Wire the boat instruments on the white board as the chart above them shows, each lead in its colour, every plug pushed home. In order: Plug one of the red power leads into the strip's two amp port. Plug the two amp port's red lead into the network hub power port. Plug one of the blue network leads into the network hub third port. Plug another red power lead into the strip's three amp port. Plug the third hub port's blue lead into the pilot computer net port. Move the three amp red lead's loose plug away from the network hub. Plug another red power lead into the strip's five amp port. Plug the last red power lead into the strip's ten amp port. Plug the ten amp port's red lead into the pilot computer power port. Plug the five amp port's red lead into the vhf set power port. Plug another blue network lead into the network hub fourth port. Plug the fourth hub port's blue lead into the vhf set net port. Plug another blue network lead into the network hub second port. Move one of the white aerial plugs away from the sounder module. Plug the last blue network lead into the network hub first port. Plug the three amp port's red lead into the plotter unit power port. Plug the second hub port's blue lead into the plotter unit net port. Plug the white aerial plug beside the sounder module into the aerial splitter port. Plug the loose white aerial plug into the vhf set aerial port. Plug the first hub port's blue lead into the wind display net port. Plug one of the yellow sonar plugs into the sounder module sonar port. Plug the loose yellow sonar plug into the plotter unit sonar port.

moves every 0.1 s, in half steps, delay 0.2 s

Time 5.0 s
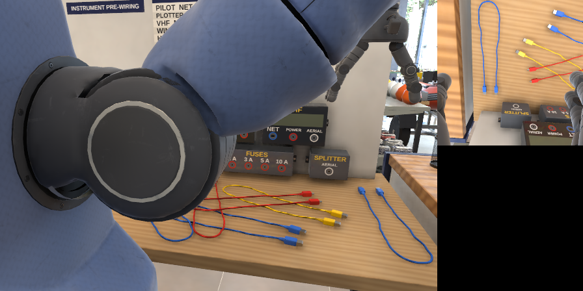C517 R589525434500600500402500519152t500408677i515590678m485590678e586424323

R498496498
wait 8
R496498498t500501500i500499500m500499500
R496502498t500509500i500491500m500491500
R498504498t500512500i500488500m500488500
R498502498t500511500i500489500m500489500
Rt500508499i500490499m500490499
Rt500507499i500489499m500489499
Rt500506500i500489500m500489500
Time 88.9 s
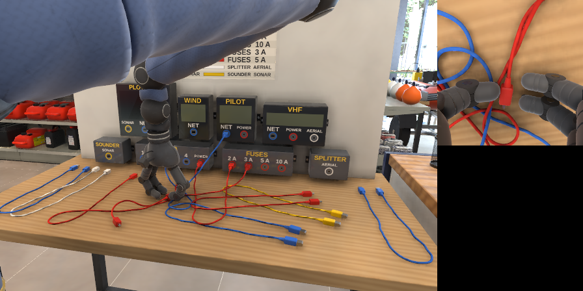C517 R461604463506600508414501551023t500476658i515522660m485522660e538471405

Rt500503500i500495500m500495500
Ri500495500m500495500
Rt500498500i500495500m500498500
Ri500495500m500500499
Ri500495500
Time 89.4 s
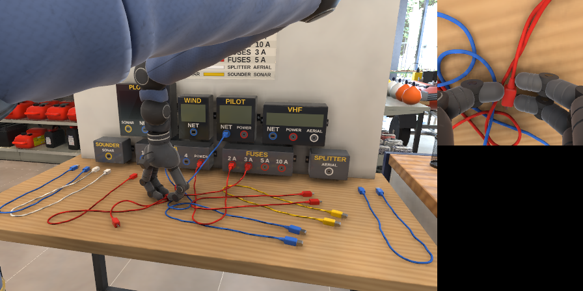C517 R462604462506600508414501551011t500481658i515514660m485516661e539472404

Ri500495500
Rt500509497i500494497m500492497
Rt500517491i500488492m500485493
Rt500524486i500483488m500480489
Ri500482488m500480489
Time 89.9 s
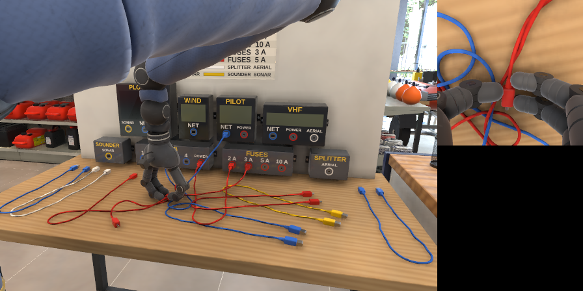C517 R461604462506600508414501551008t500481658i515510660m485514660e539472404

hold
R498496498t500523486
R493488491m500479489
R488476483t500523485
R489460485e503478490
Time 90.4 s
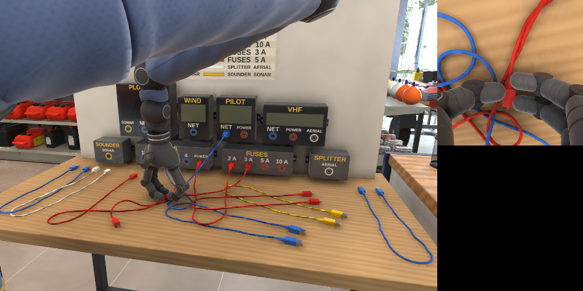C517 R462604462506600508414501551006t500483658i515509660m485514660e539472404

R493450491e501470488
R496450496e505472486
R498458498e505482488
R498474500e501490494
hold
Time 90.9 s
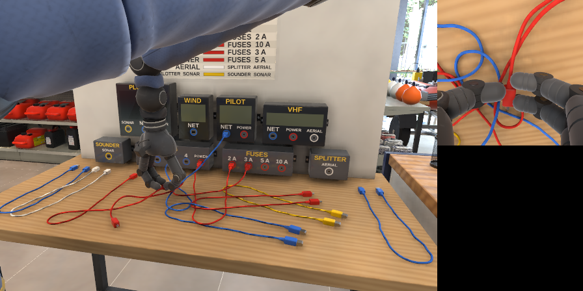C517 R460594459506600508414501551006t500483658i515509660m485514660e539465402

hold
hold
hold
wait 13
R508482501
R522464504500498500500
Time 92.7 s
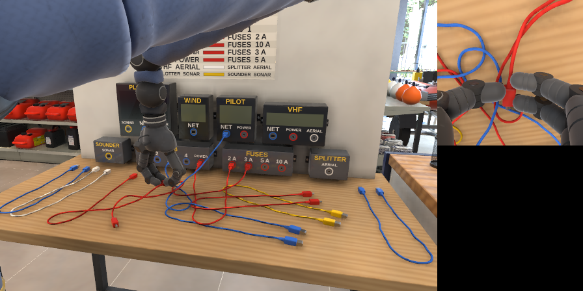C517 R460592460506600508414501551006t500483658i515509660m485514660e539463401

R545452508500496502500
R565450512502494502500
R586446519502492504500e548484428
R598440521502490504500
R604438523502488504500
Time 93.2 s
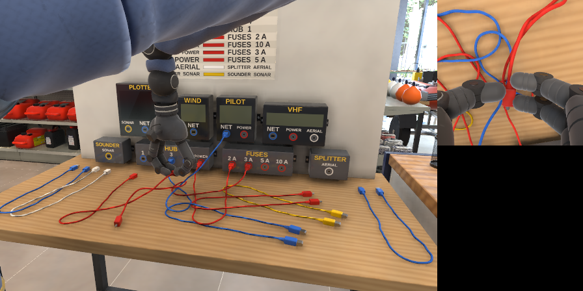C517 R469584461505600508413500549006t500483658i515509660m485514660e545460392

R604440523504486502500
R609446525504486502500e538496430
R611456524502484504500e533500437
R613484528502484504500e530514449
R613516528504486504500e525528466
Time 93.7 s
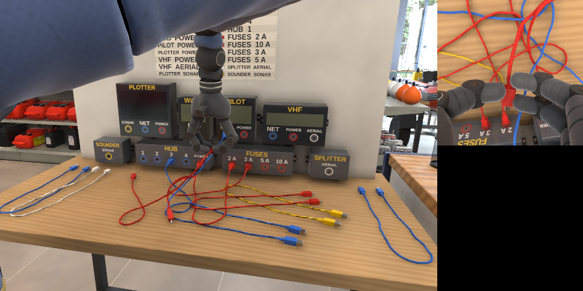C517 R498569468500599511408495539006t500483658i515509660m485514660e557457371

R607538535504486504500
R598552538502488504500
R571574534502488502500
R543588532504490502500e502546524
R523582538504492500500e493540537
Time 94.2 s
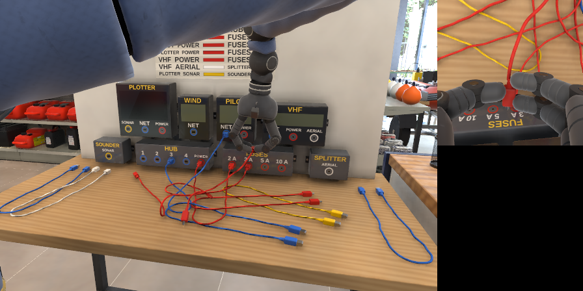C517 R527574476492599512404490526006t500483658i515509660m485514660e563464364

R512564545e486536547
R506546546502498500500e482530550
R503532538e485520537
R500514520
hold
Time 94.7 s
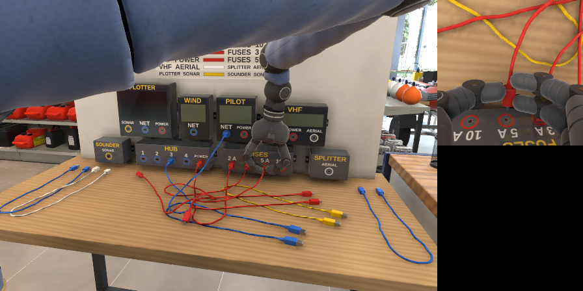C517 R535594487490599512403488519006t500483658i515509660m485514660e561473373

hold
hold
R499498512502500498500
R500500524
R502498526
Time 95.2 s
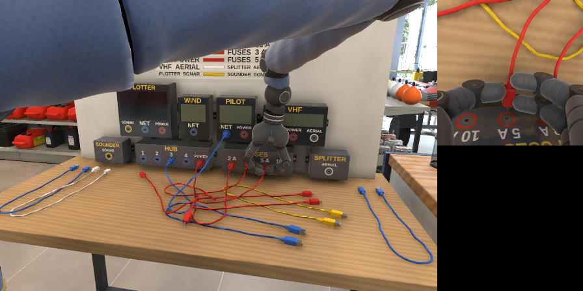C517 R536596490490599513403488519006t500483658i515509660m485514660e560473375

R502498520
R501496510
hold
hold
R499498508
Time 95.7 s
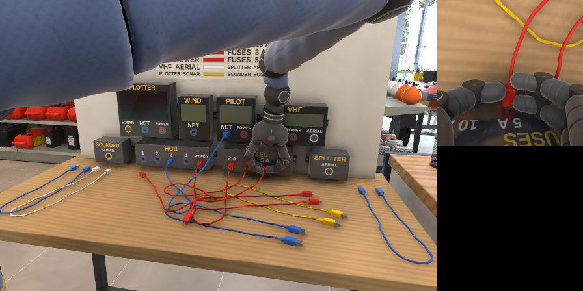C517 R537596494491599514403488519006t500483658i515509660m485514660e558474379

R499498514
R499498516
R502498520
R502498520
hold
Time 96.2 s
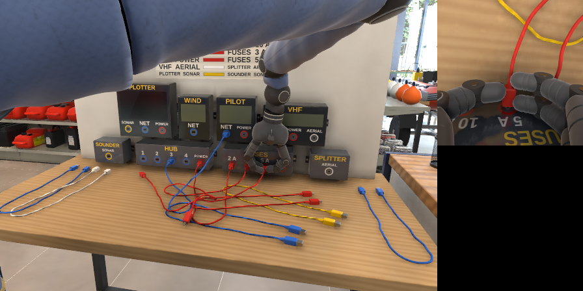C517 R537596496491599514403488519006t500483658i515509660m485514660e557474380

R499498516
hold
hold
R499498508t500521487i500483490m500480490
R498498502t500512493i500493495m500490494
R496498500t500501499i500505499m500500499
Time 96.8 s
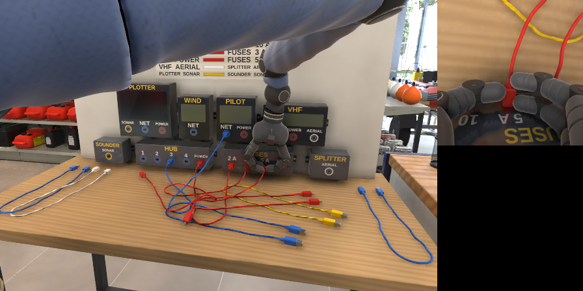C517 R537596496491599514403488519006t500483658i515509660m485515660e557475382

R496494500t500497501i500510501m500504500
R494480497t500496501i500511501m500505500
R493462489e499482494
R492440479500512498500t500498500i500503500m500503500
R495430470498526496500i500499500m500501500
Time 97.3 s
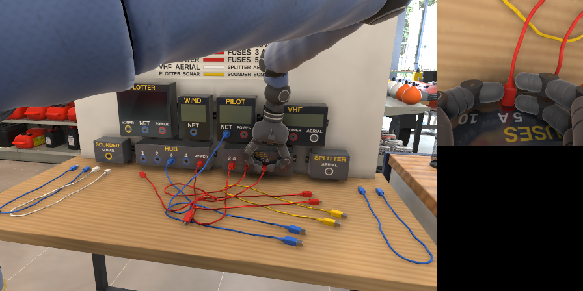C517 R537595496491599514403488519014t500480659i515517660m485518660e557474380

R510434459496544496500t500501500i500499500m500499500
R528446453496558496500t500501500e515486465
R546472448493570495500e513496471
R560494449492578495500e512506479
R566514450492580495500e511516487
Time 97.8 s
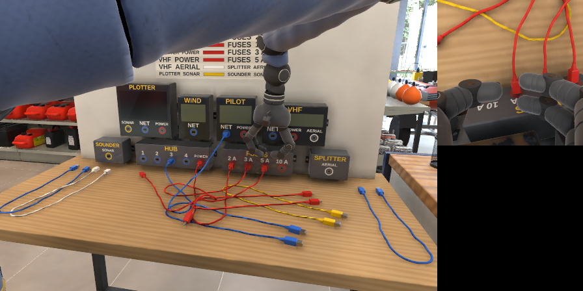C517 R540580488498599514412491547017t500479659i515519660m485519660e561467371

R564522450492576495500e509520491
R556526451492566497500e508524495
R546526456492554499500e508524495
R537524463494538499500e507520493
R526520472498526498500
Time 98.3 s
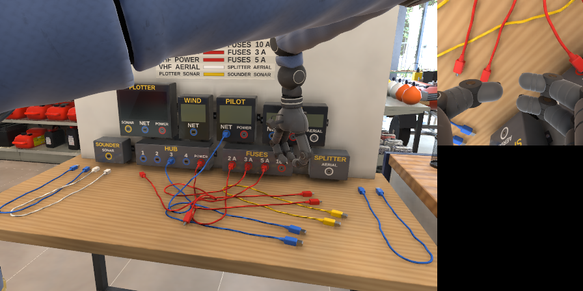C517 R556583474509599505462498592017t500480659i515519660m485519660e564470365

R513510483
hold
R496496498498500500500
hold
hold
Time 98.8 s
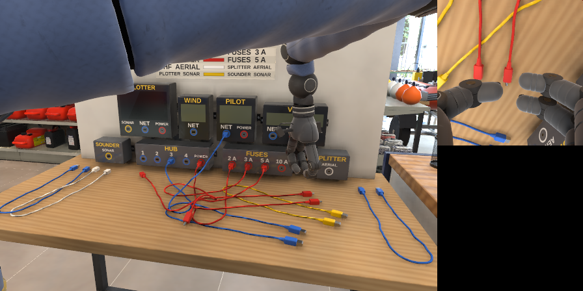C517 R563588468510600501482501598017t500480659i515519660m485519660e566473363

R500516496500498498500t500496500i500503500m500504500
R499534494
R497548494500496500500t500497500m500503500
R498550496502494500500
R500542496e501522508
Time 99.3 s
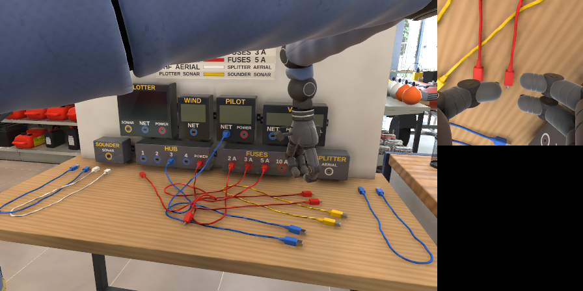C517 R563592467510599500482502598022t500477659i515521660m485521660e566475364

R498528498e499514508
R495514507
R495504514
R496498518
R495498516
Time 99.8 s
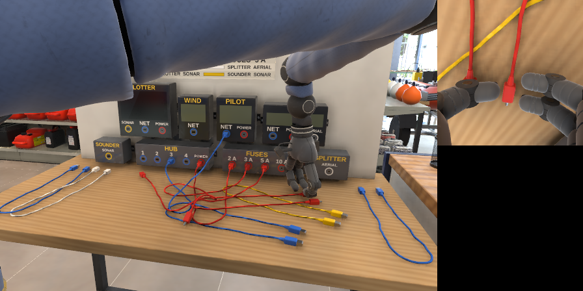C517 R563602468510599501479501598023t500476659i515522660m485522660e566479365

R497500508
R498502500500500500500
R497502494
R497502494
hold
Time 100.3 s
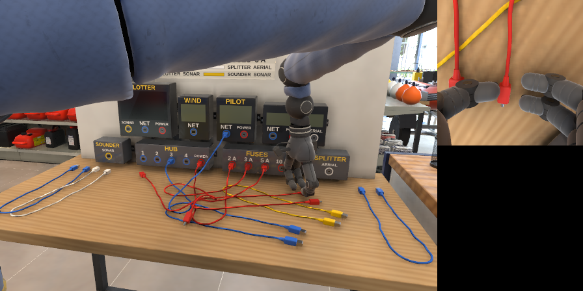C517 R563603471510600501479501598024t500476658i515522660m485522660e565480368

hold
hold
R498498496t500506500i500495500m500495500
R499500494
Rt500506500i500495500m500495500
Ri500495500m500495500
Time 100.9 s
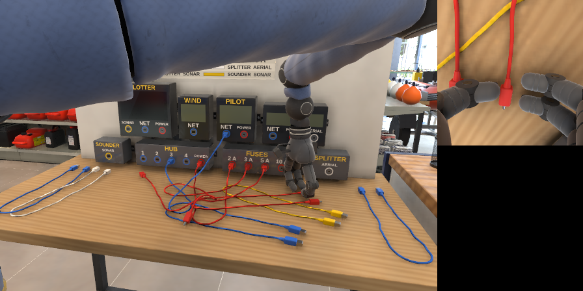C517 R562604470510600501479501598022t500477659i515522660m485522660e565480368

Rt500503500i500495500m500495500
Rt500497500i500495500m500501500
Ri500495500m500501500
Rt500500499i500500499m500499499
Rt500510495i500494496m500491496
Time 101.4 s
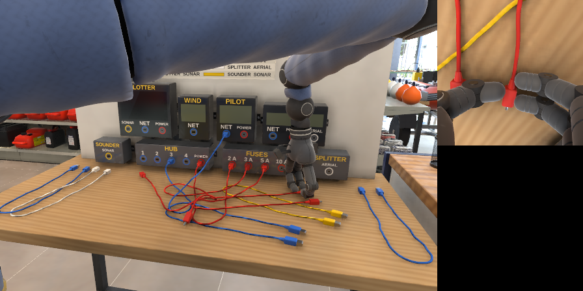C517 R563604470510600501479501598010t500482659i515514660m485516661e565480368

Rt500519490i500488493m500484492
Rt500523486i500483490m500480489
Rt500522486
Rt500522485i500483490m500480489
Rt500522485
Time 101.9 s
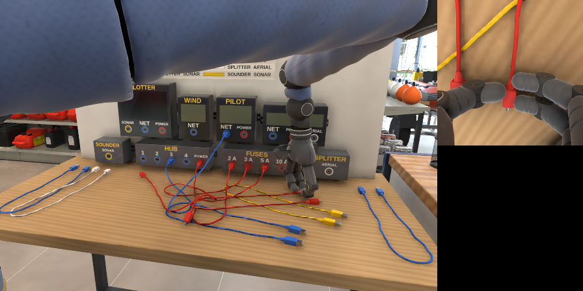C517 R563604470510600501479501598007t500484658i515511659m485515660e565480368

R498492498m500479489
R498476496
R498460498500496500500
R496448498502482500500e501478490
R494442501504464500500e506474475
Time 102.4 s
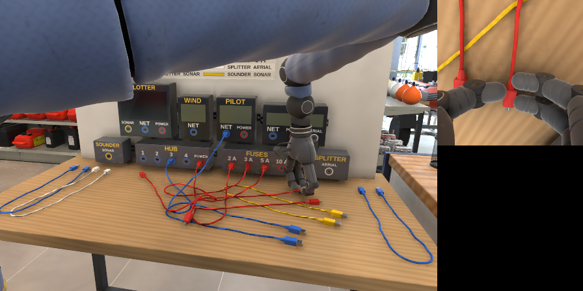C517 R563602470510600501479501598006t500484658i515511659m485515660e565480367

R488442505506444501500e507476471
R479446512508430503500e506480475
R468460521508422503500
R458478528507420505500
R455494534507420505500
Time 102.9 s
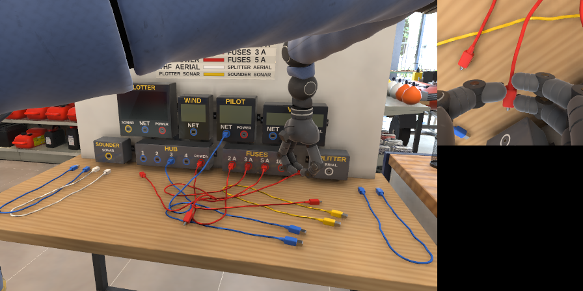C517 R560588472506599510438496578006t500484658i515511659m485515660e567473360

R457506536507426507500
R467518535505438506500e493520529
R479524536505452506500e489528539
R491530533502472504500e489528537
R500530526e491526531
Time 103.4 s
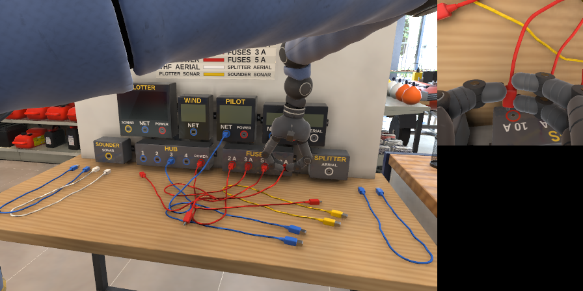C517 R550590481493599513403489524006t500484658i515511659m485515660e565473364

R501518514
hold
hold
hold
R498496500
